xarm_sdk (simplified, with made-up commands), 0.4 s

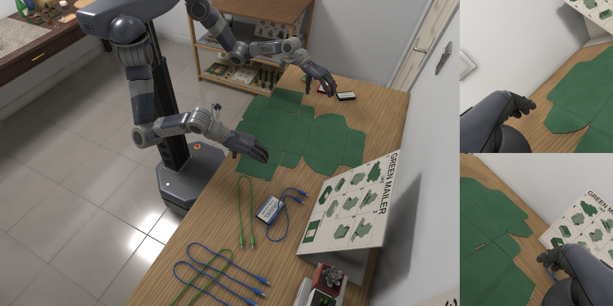R 553 -259 85, 22 10 -97, 93 29 24, 96, tips 15 -12 123, 21 106 124, 4 106 125, -13 107 122, -28 104 102. L 671 192 80, 38 -13 -92, -87 29 -40, 96, tips 15 12 123, 21 -106 124, 4 -106 125, -13 -107 122, -28 -104 102. Base. Camera 810 -815 848, -33 54 -77, 88 47 -5
right.set_servo_cartesian([553.2, -259.3, 84.7, 166.1, -1.6, 108.0])
right.set_gripper_position(850)
right.move_thumb(14.9, -12.1, 123.0)
right.move_index(21.1, 105.7, 124.2)
right.move_middle(3.9, 106.3, 125.3)
right.move_ring(-12.6, 106.7, 121.6)
right.move_little(-28.2, 104.4, 102.2)
left.set_servo_cartesian([671.2, 192.4, 80.3, -156.3, -0.1, -108.6])
left.set_gripper_position(850)
left.move_thumb(15.0, 12.0, 123.1)
left.move_index(21.1, -105.7, 124.2)
left.move_middle(4.0, -106.2, 125.3)
left.move_ring(-12.6, -106.9, 121.5)
left.move_little(-28.1, -104.4, 102.2)
base.move(0.0, 0.0, 0.0)

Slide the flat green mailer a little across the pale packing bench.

right.set_servo_cartesian([635.3, -219.7, 81.8, 160.0, -1.2, 114.3])
right.move_thumb(14.9, -12.0, 123.1)
right.move_index(21.1, 105.6, 124.3)
left.set_servo_cartesian([676.8, 186.5, 79.6, -155.2, -0.1, -108.9])
left.move_thumb(15.0, 11.9, 123.1)
left.move_index(21.1, -105.6, 124.2)
base.move(-0.1, -0.2, 0.0)
